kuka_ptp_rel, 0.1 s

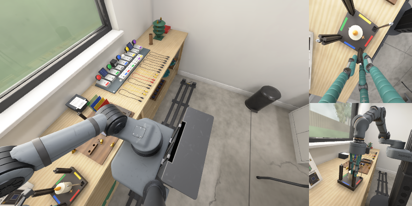R joints -4 -69 54 72 -17 63 -100, 346 455 130, 0 0 -100, -39 -92 0, 23. Torso joints 820. Base. Camera -31 107 839, 23 -48 -85, -90 -43 0

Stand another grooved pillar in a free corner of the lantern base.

PTP_REL {A1 0.11, A2 -0.30, A3 -0.05, A4 0.11, A5 -0.12, A6 -0.31, A7 0.42}
GRIP(33.7)
